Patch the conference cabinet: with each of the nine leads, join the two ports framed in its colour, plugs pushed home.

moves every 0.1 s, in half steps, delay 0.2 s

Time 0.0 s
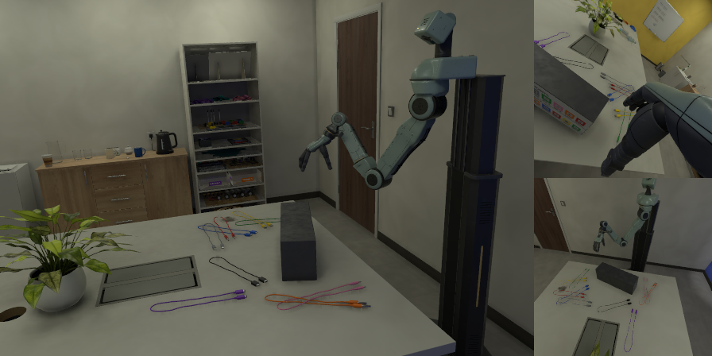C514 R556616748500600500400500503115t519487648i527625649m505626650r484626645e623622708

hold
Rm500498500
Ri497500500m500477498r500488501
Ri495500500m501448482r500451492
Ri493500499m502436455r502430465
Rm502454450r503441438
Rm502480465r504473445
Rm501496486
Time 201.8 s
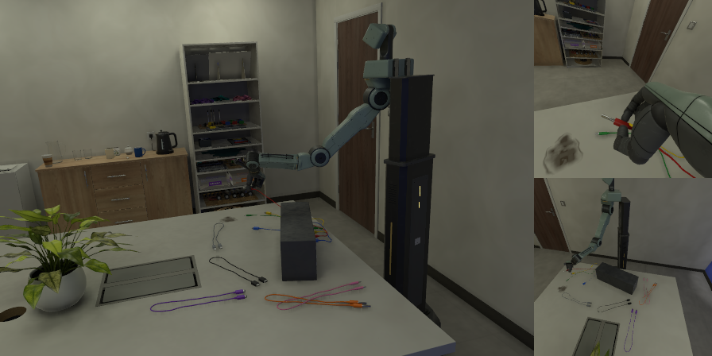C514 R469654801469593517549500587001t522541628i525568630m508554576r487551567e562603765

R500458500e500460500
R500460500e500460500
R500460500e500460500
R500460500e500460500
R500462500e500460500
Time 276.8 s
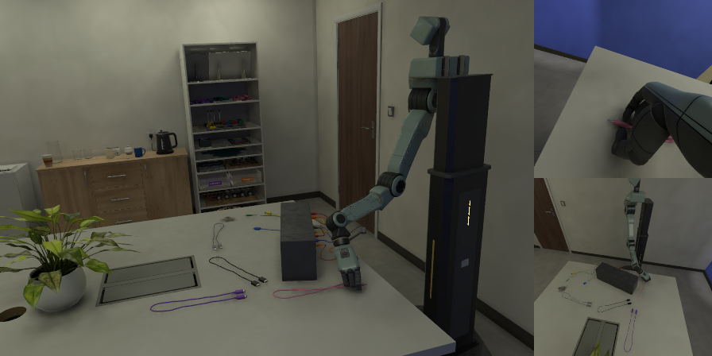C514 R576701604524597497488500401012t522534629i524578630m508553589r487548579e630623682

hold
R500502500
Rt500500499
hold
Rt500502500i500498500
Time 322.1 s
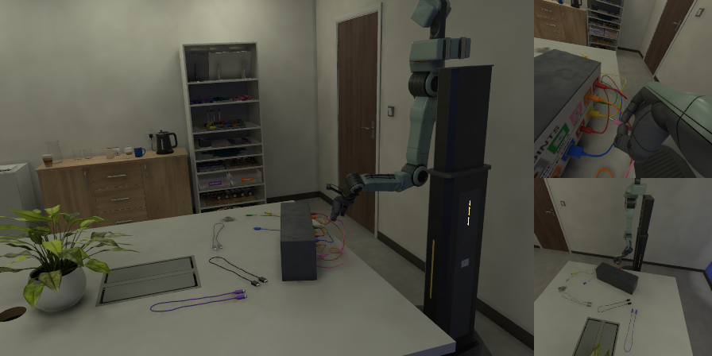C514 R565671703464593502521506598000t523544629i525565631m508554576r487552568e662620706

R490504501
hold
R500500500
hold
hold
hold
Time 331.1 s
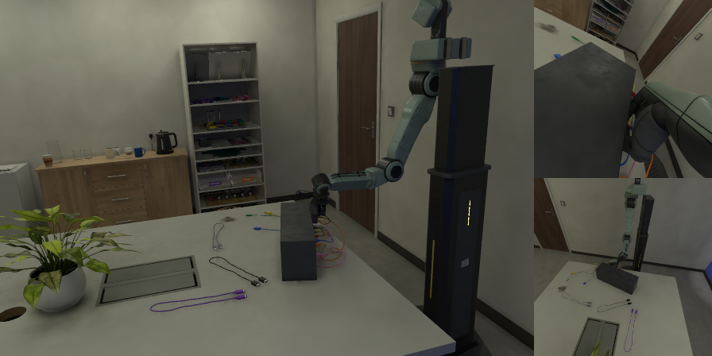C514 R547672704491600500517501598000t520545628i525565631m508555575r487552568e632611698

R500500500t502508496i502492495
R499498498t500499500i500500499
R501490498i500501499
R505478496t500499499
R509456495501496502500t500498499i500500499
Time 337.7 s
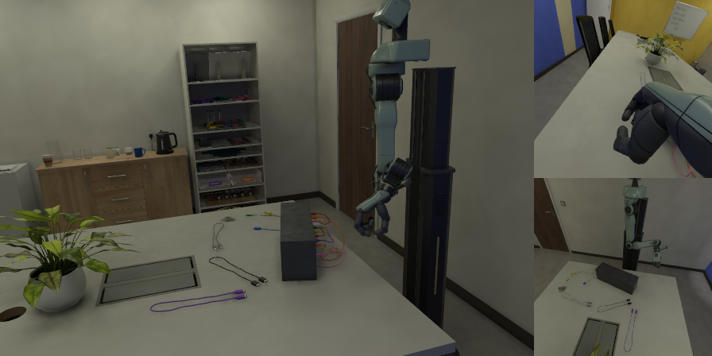C514 R576639575502593464400500495003t522540629i524573631m508552589r487548579e614621680

B559501526
B555501525
B551501524
B546501522
B541501519
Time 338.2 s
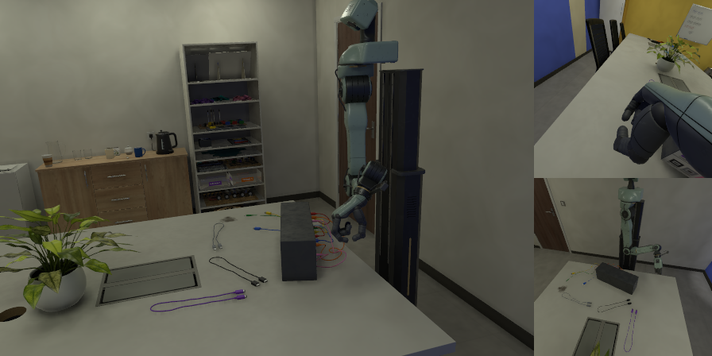C514 R557639567506593464401501486003t522540629i524573631m508552589r487548579e583621674

R502500499 B535501516
R500500500 B527501512
B520500508
B512500505
B505500503
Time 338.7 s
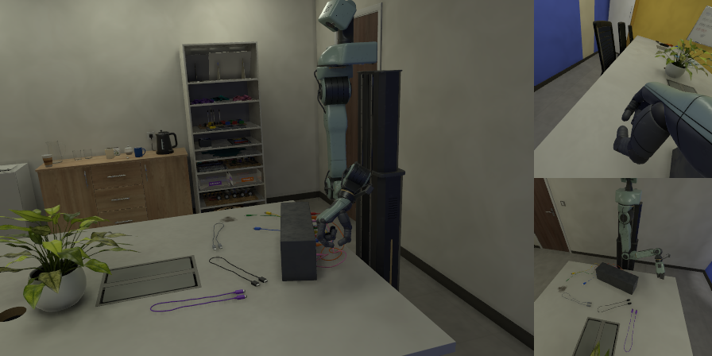C514 R545639560508593465402501480003t522540629i524573631m508552589r487548579e566621670

hold
hold
hold
hold
R487500506500496500500t501499500i500502500
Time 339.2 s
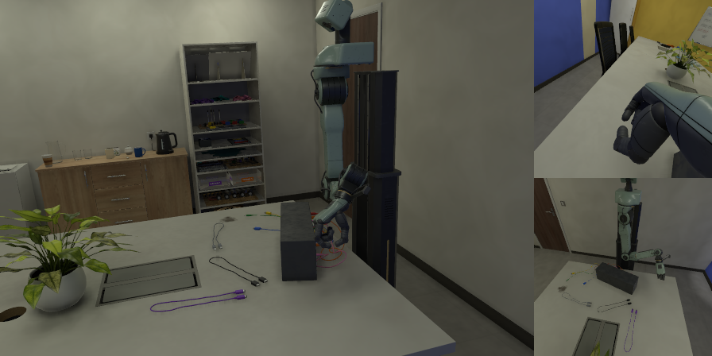C514 R545639560508593465402500479003t522540629i524573631m508552589r487548579e565621670

R472498512500492500500t500495500i499505500
R451498523500486500500t500494500i499506500
R432498533500480500500
R427502534500474500500
R428504532501472502500
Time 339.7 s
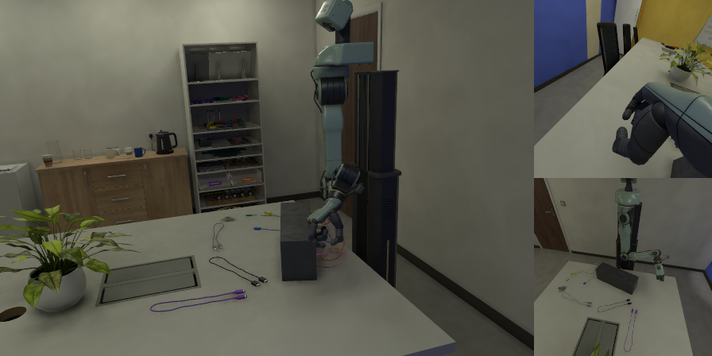C514 R537639564511593466404501471011t522535629i523578631m508552589r487548579e564621676

R432506531501472502500
R436508530502472501500
R436508530501470502500
R433510528501468502500
R434512530501468502500
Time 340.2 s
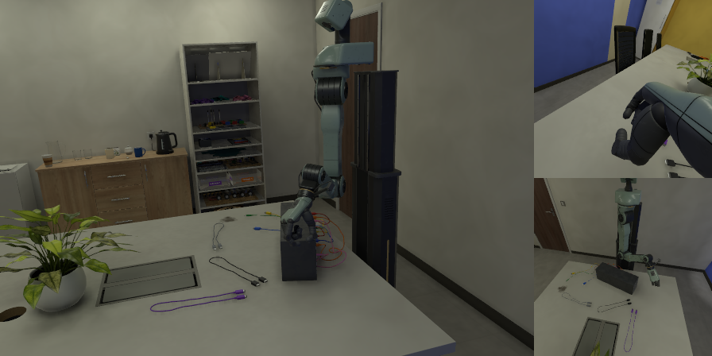C514 R518640572520594471416501446012t522534629i523579631m508552589r487548579e565621680

R434514530501466504500
R434516530501464504500
R433516528501464502500
R433518528502464501500
R433520528503464503500
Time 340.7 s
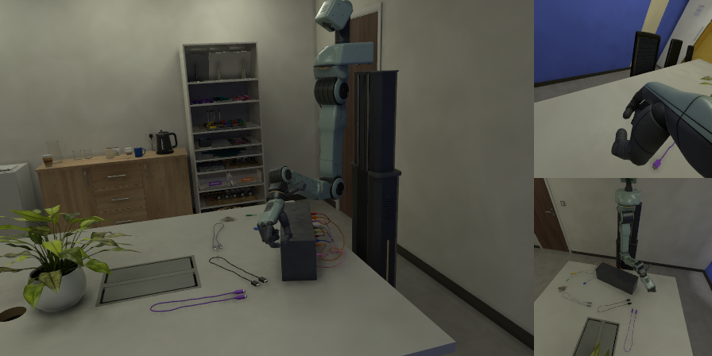C514 R500644581527594479439500421012t522534629i523579631m508552589r487548579e558621673

R433520528501462504500
R432522531501462502500
R430526531501464502500
R426528532501464502500
R424530533501464502500
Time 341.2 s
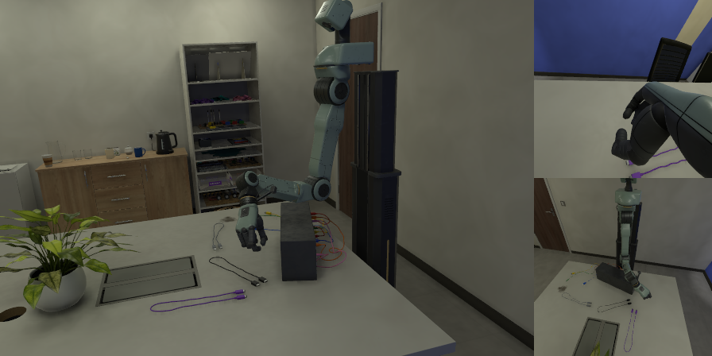C514 R481650590531595490470500404012t522534629i523579631m508552589r487548579e539617665

R428530532501468504500
R432532531501472504500
R436532530501476502500
R441530528501480502500
R445530525501482504500
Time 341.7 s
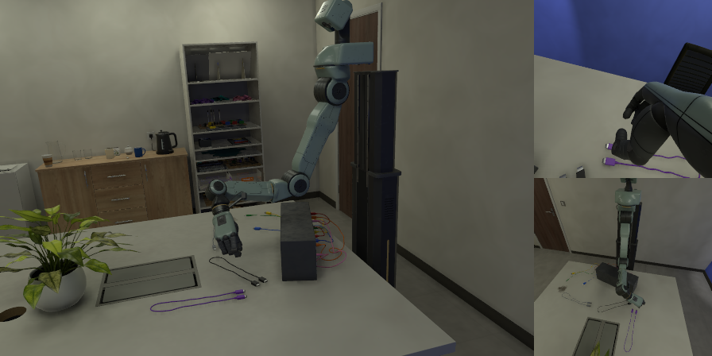C514 R461659599531595499501499400012t522534629i523579631m508552589r487548579e516607660

R456526519501486504500
R471518515501492502500
R486508508
R496502501
hold
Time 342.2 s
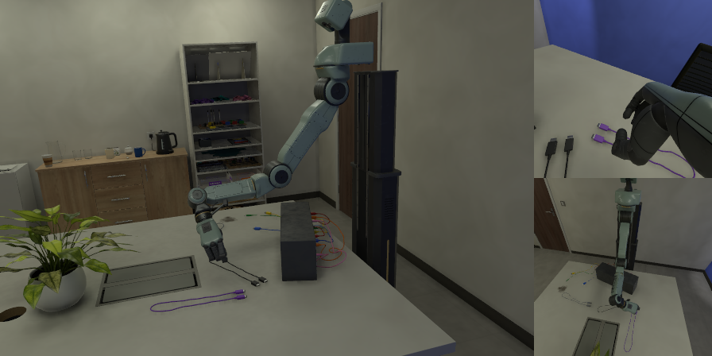C514 R449666605530595503514499401012t522534629i523579631m508552589r487548579e503598659

hold
R500500500
R500506500e499506498
R500520500e499518498
R500534500e499532498
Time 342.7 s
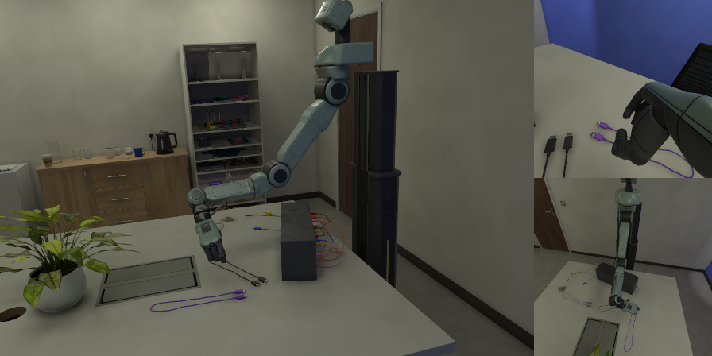C514 R449666605529596504514499401012t522534629i523579631m508552589r487548579e503598659

R500546500e498538499
R500548500e498538499
R500542500e498538499
R500536500e500538500
R500534500e500538500
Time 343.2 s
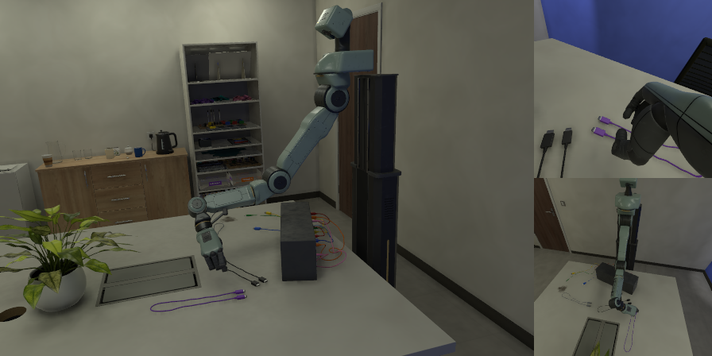C514 R449677605530595504514499401012t522534629i523579631m508552589r487548579e503608659

R500536500e500538500
R500538500e500538500
R500536500e500538500
R500530500e502540499
R500518500e502534499
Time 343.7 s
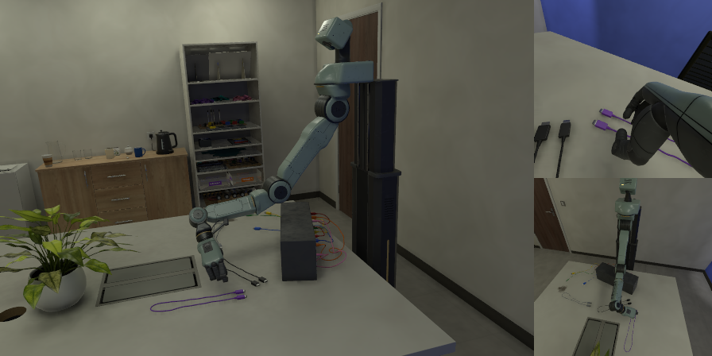C514 R449688605530595504514499401012t522534629i523579631m508552589r487548579e503618659

hold
hold
hold
hold
hold
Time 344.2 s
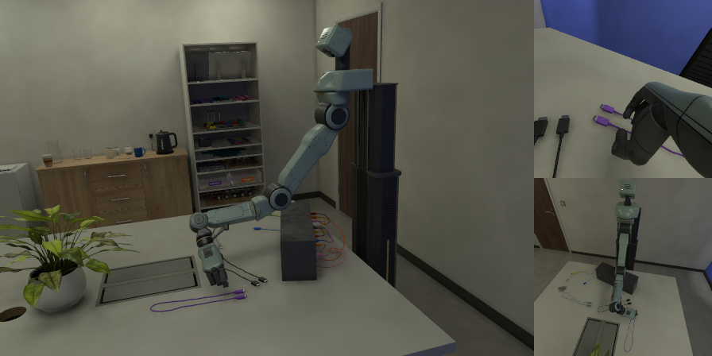C514 R449690605529595504514499401012t522534629i523579631m508552589r487548579e503623659

R505508496500496500500t500501500i500498499
R510516493500492500500t501504499i501495498m500500498r500500499
R513524488500488500500t500502499i500498499m500501500r500501500
R513530488500484500500t501500500i500501500r500500501
R510534493500488500500t500499501i500502501r500500501
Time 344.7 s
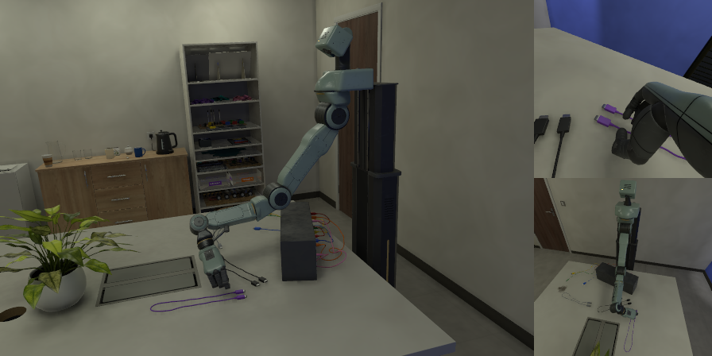C514 R451695603529595506521499402009t522536628i524576630m508552588r487549579e502621657

R508536498
R511526501
R516512504
R520504504
R520502504
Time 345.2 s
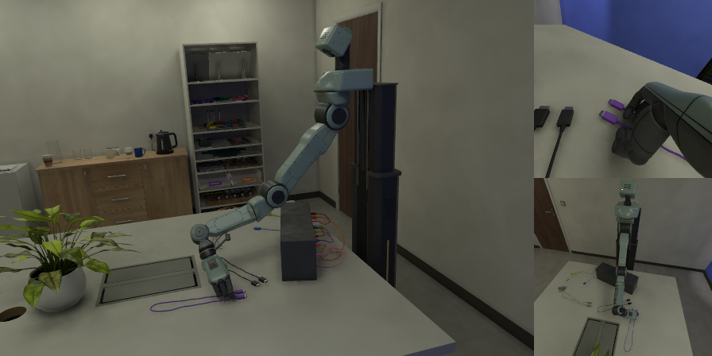C514 R454701603529595507525499403011t523536629i524578631m508553589r487548580e501620655

R520502504
R520502504
R516502504t500499500
R511502501
R506502500i499499500
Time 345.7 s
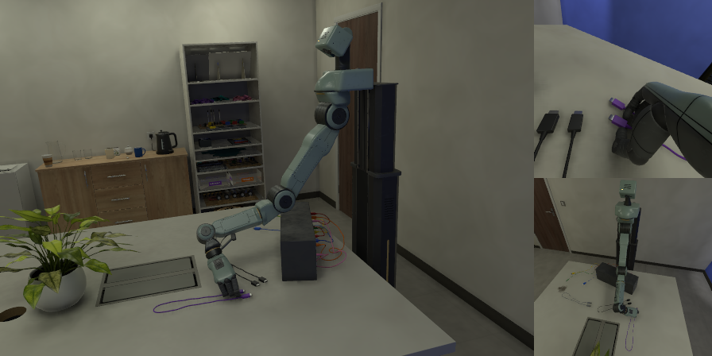C514 R459701604529596507525499403011t522536629i524578631m508553589r487548580e508626658

hold
hold
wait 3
Rt499499500
R500504500t500501500i500498500
Rt500505500i501495500
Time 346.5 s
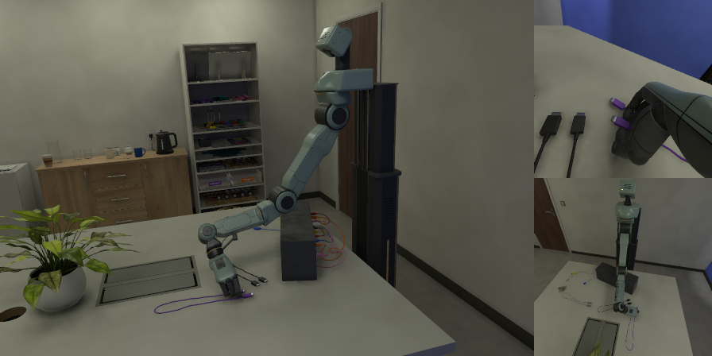C514 R460701604529595507525499403011t522535629i523577631m508553589r487548580e508626658

Rt500504500
Rt500503500i501495500
R502502499i500495500
Rt500499500i500498499
Rt500503499i501495498m500499498r500500497
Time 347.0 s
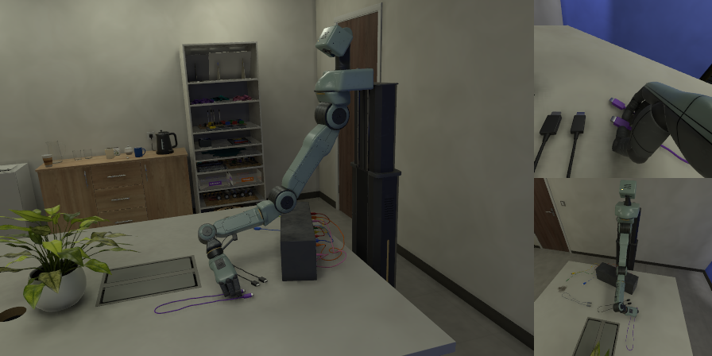C514 R460701604529595507525499403005t523539628i524572631m508553589r487548580e508626658

Rt500507497i501493496m500500496r500500496
Ri501493497m500500496
R500502500i501493497m500500496r500500496
Rt501507498m500500496
Rm500500496r500500497
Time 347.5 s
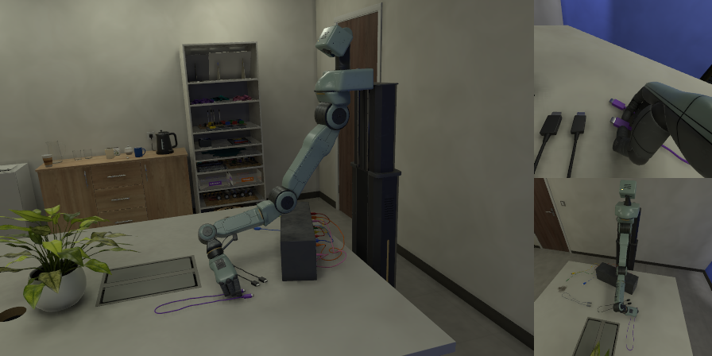C514 R460702604529595507525499403004t522539628i524570630m508553585r487548576e508626658

R500504500m500500496r500501497
hold
Rm500500497r500501497
Rm500500497r500501497
hold
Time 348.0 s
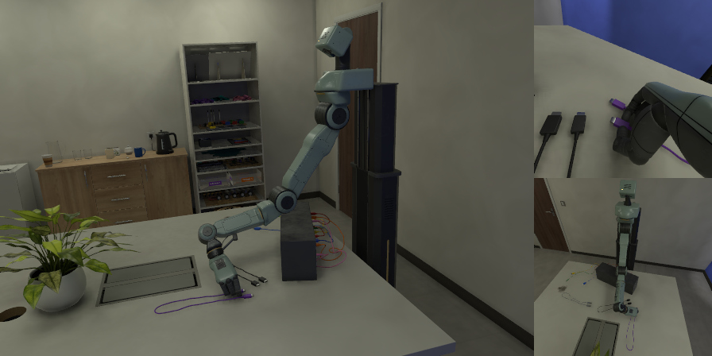C514 R460702604529595507525499403004t522539628i524570630m508553579r487549571e508626658

R500502500t501508497i502492496m500501498r500501498
R500500500t501512495i502488494r500501499
R500498500
Rt501511496
Rt501507497i501492496r500501499
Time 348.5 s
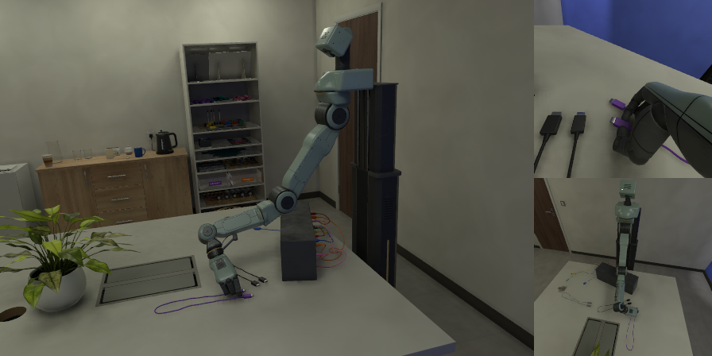C514 R460701604529595507525499403004t522539628i524570631m508554576r487551568e509626658

Rt501506498i501494497
hold
R500498500
R500492500
R500484500e500484500
R500472500e498468499
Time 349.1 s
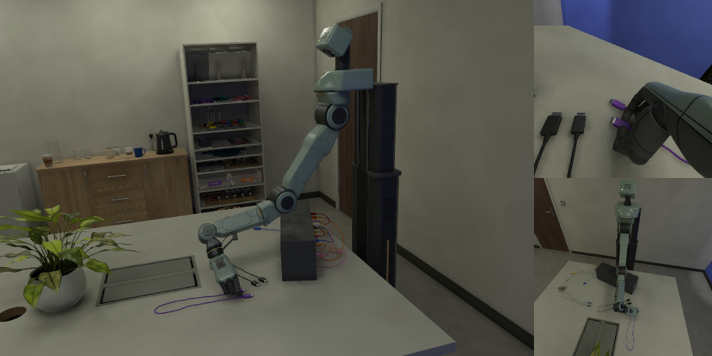C514 R460700604529595507525499403004t522539628i524570631m508554576r487552567e509627658

R500462500e499460498
R500454500e502460499
R500448500e502460499
R500454500e502460499
R500460500e500460500
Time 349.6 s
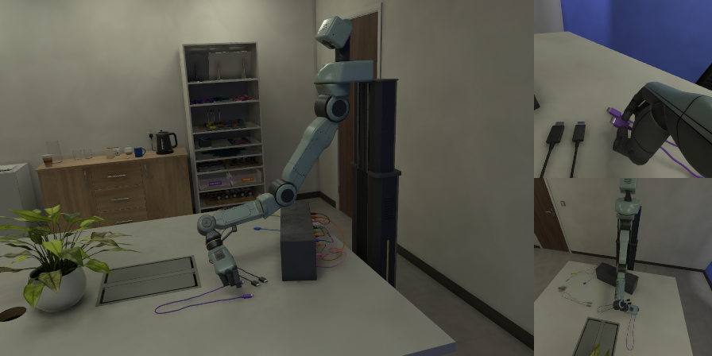C514 R460689604529595507525499403004t522539628i524570631m508554576r487552567e509617658

R500460500e499460498
R500458500e500460500
R500462500e499460498
R500462500e500460500
R500460500e500460500
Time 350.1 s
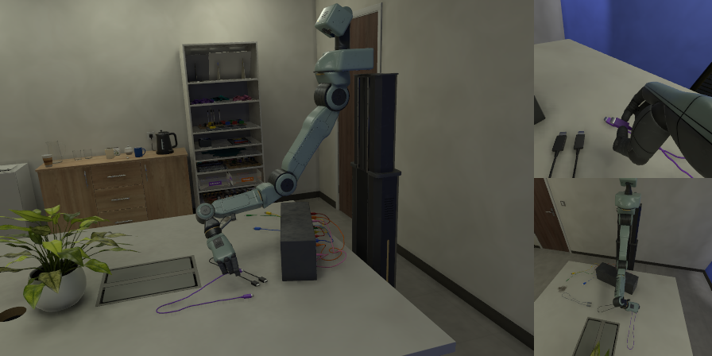C514 R460677604529595507525499403004t522539628i524570631m508554576r487552567e509606658

R500460500e500460500
R501462502e500460500
R501460502e500460500
R500460500e500460500
R500462500e499460498
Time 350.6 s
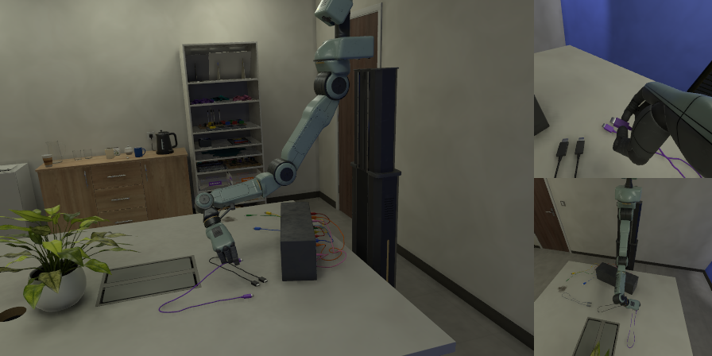C514 R460666604529595507525499403004t522539628i524570631m508554576r487552567e509594658

R500462500e499460498
R500464500e499460498
R500472500e497458497
R500484500e498470499
hold
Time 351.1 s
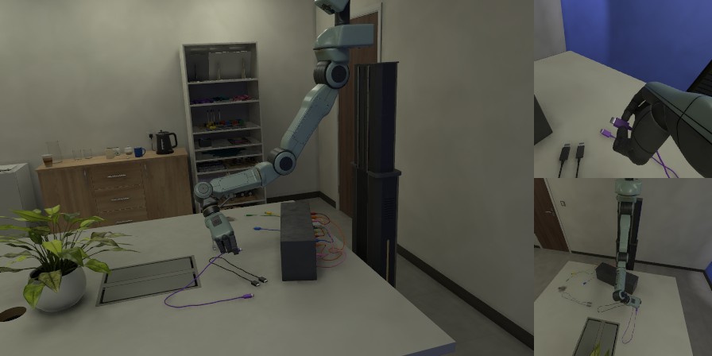C514 R460656604529595507525499403004t522539628i524570631m508554576r487552567e509583658

hold
hold
hold
R502486499501502498500
R501470498503506495500
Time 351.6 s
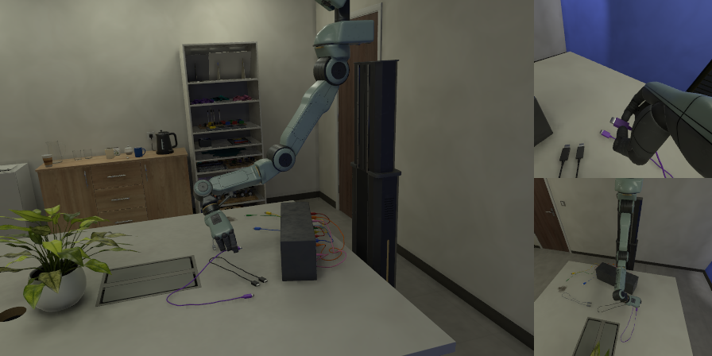C514 R460656604529595507525499403004t522539628i524570631m508554576r487552567e509582658

R500446494501512489500
R502426491502518485500
R503414491502526487500i501493497
R507412488501532489500t501508497i501492496
R509418487502534491500t502509496i502491495
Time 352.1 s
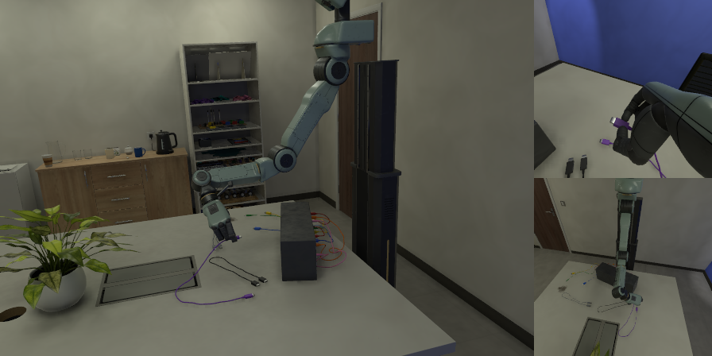C514 R461638602539592502507500400004t522539628i524570631m508554576r487552567e511584659

R506424486500536494500t502511496i502490494
R506432486499538496500t502512495i503488493
R508434483499538498500t501513494i502487493
R510430478499536498500i502487493
R512424476499536498500
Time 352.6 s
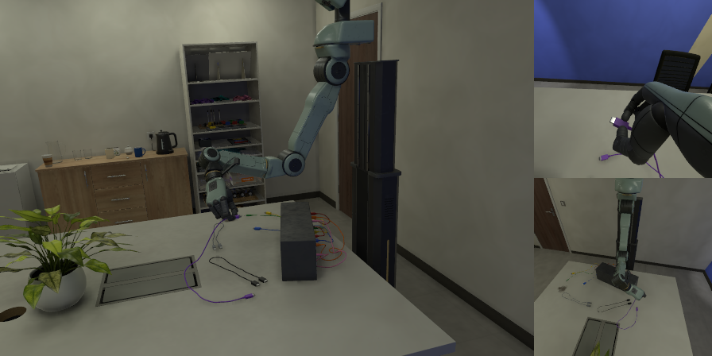C514 R463617597541591488472500404004t522539628i524570631m508554576r487552567e521590663

R515416473498536494500t502513494
R516410468495534491500
R518412468490530488500
R520418469487526483500
R520426469483524478500
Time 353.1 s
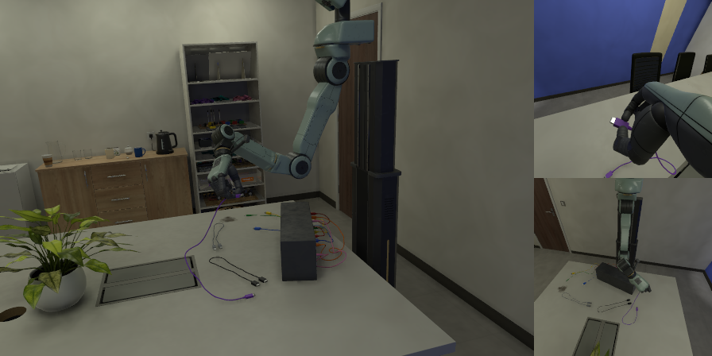C514 R467593588541587471443499418004t522539628i524570631m508554576r487552567e525591662

R521432471481522477500
R526426467484518480500
R532416461487516483500
R535412456490512486500
R539412455491508492500
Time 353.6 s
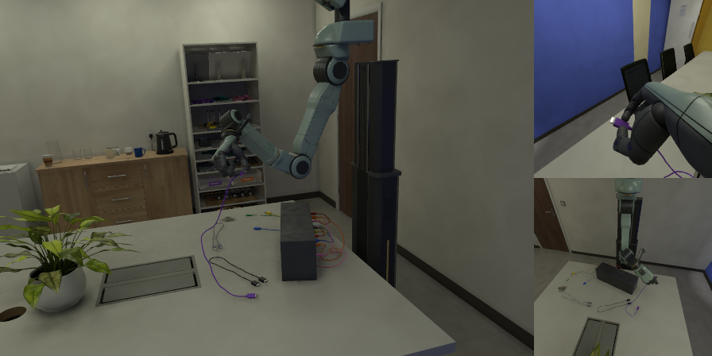C514 R474574579548574452429500429004t522539628i524570631m508554576r487552567e524591659

R541414455492506494500
R543416456491508492500
R544422458486512488500
R544428460479516485500
R544436464476520484500
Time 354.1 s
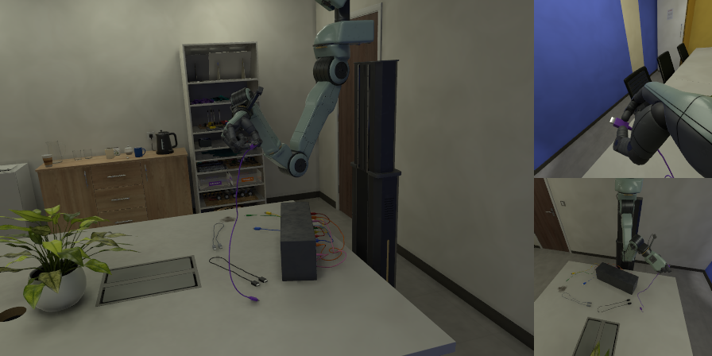C514 R485550566549565441423500436004t522539628i524570631m508554576r487552567e521586649

R544444466476524484500
R551446462480526487500
R562442457483526491500
R567446457489526493500t502512495i502488493
R563452460494526495500t502513494i503487492
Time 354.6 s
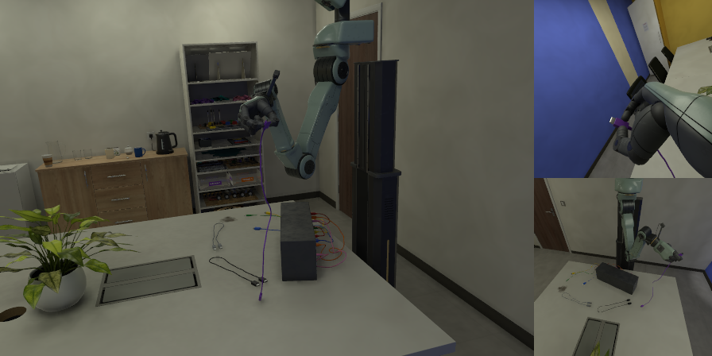C514 R499532554539545420410500456004t522539628i524570631m508554576r487552567e529588642

R560456463498526499500
R559460466498524501500
R557464466500524500500i502487493
R548470473500520500500
R536478481500512500500
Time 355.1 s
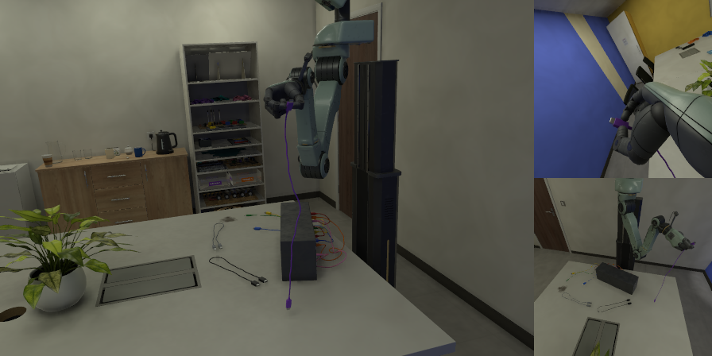C514 R515520543520542411402501479003t522539628i526570631m508554576r487552567e542583625

R519488488500506500500t502511496i501489494
R507494496500504500500t502507498i500493496
R502498499t502505498i500494497
hold
hold
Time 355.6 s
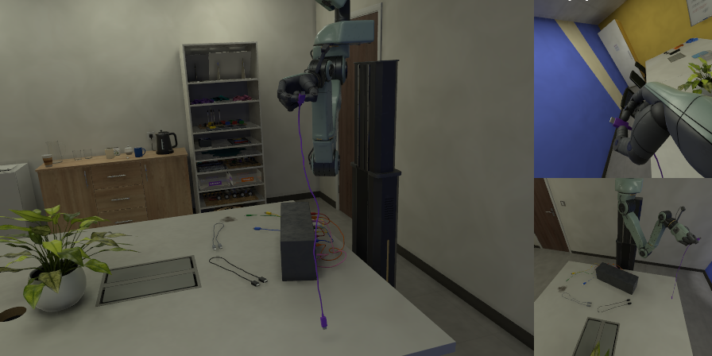C514 R520517540513542410401501486004t523539629i525570631m508554576r487552567e548580619

R500500500
hold
hold
hold
hold
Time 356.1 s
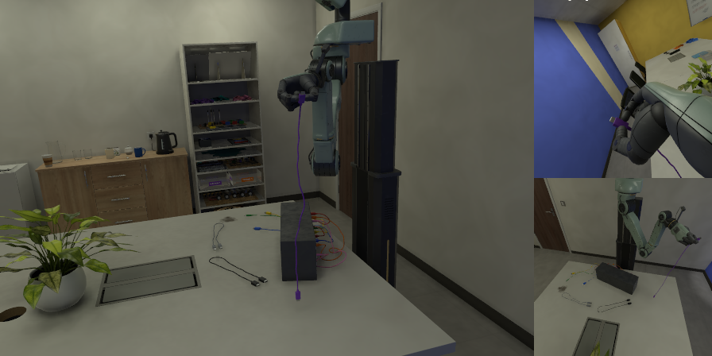C514 R520517540513542410401501485004t523539629i525570631m508554576r487552567e548580619

hold
hold
hold
hold
hold
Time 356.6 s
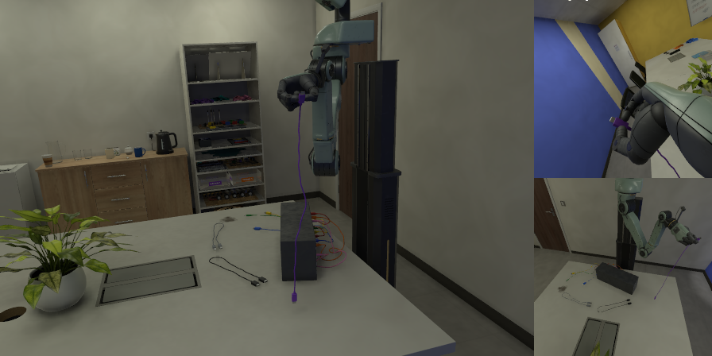C514 R520517540513542410401501485004t523539629i525570631m508554576r487552567e548580619

hold
hold
hold
hold
hold
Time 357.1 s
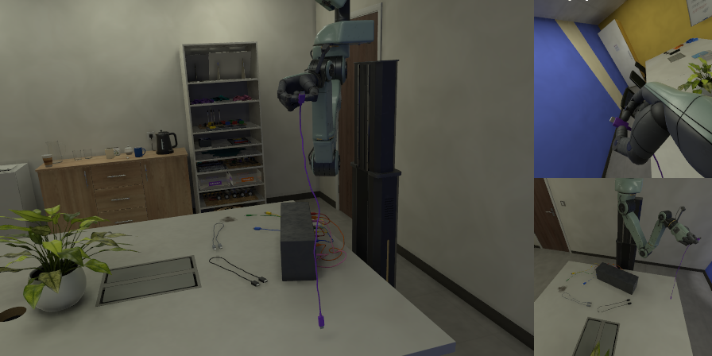C514 R520517540513542410401501485004t523539629i525570631m508554576r487552567e548580619

hold
hold
hold
hold
hold
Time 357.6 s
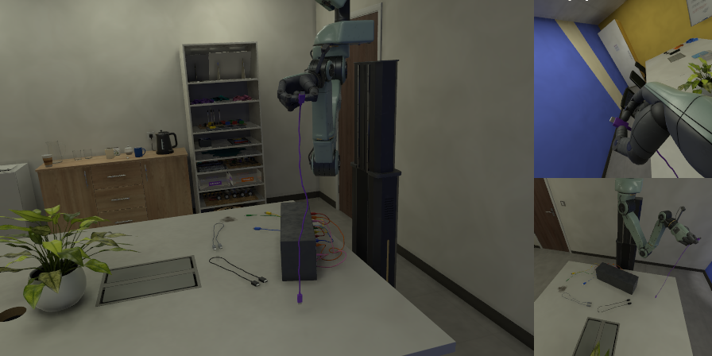C514 R520517540513542410401501485004t523539629i525570631m508554576r487552567e548580619

hold
hold
hold
hold
hold
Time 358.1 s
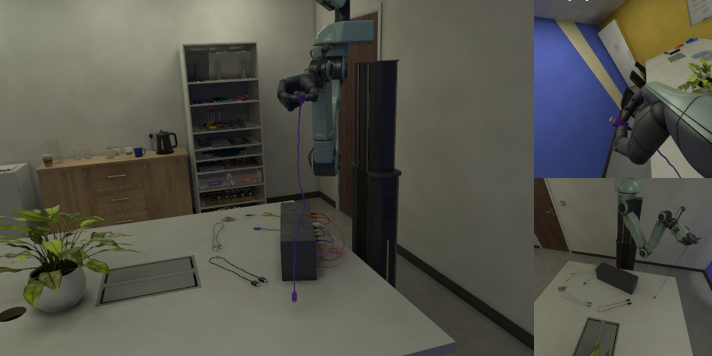C514 R520517540513542410401501485004t523539629i525570631m508554576r487552567e548580619

hold
hold
hold
hold
hold
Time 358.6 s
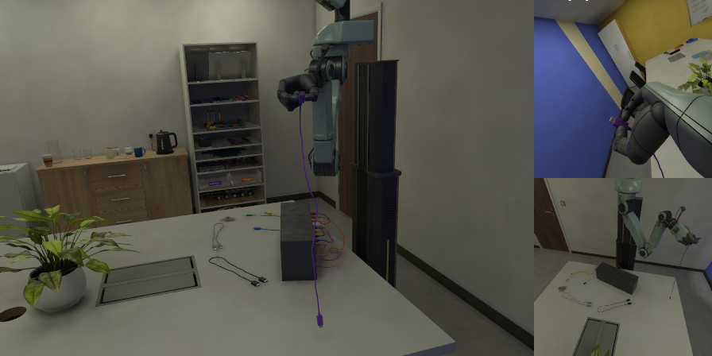C514 R520517540513542410401501485004t523539629i525570631m508554576r487552567e548580619

hold
hold
hold
hold
hold
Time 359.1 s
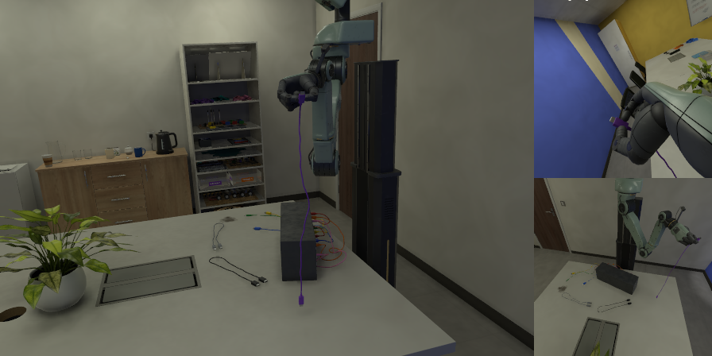C514 R520517540513542410401501485004t523539629i525570631m508554576r487552567e548580619

hold
hold
hold
hold
hold
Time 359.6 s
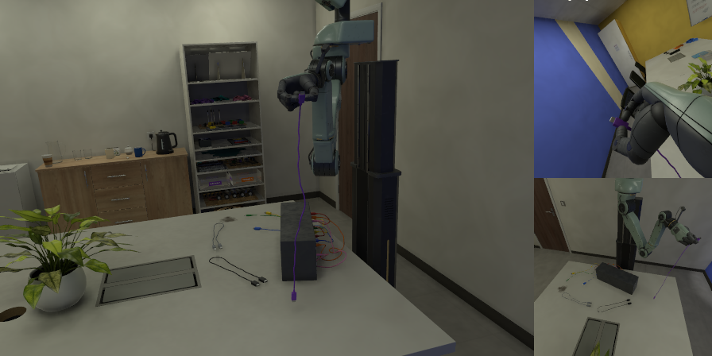C514 R520517540513542410401501485004t523539629i525570631m508554576r487552567e548580619

hold
hold
hold
hold
hold
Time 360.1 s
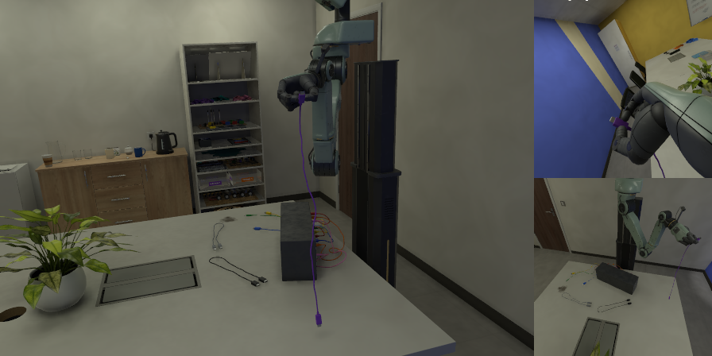C514 R520517540513542410401501485004t523539629i525570631m508554576r487552567e548580619

hold
hold
hold
hold
hold
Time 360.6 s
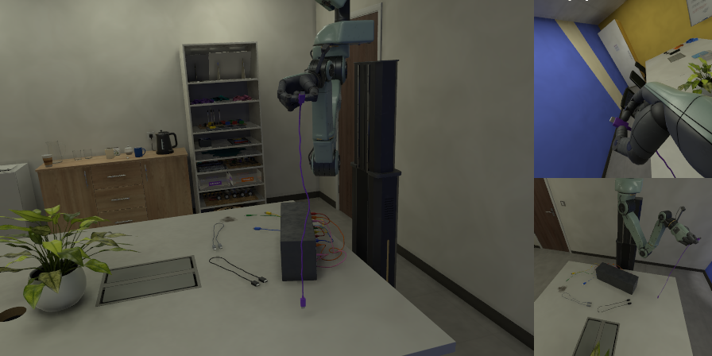C514 R520517540513542410401501485004t523539629i525570631m508554576r487552567e548580619

hold
hold
hold
hold
hold
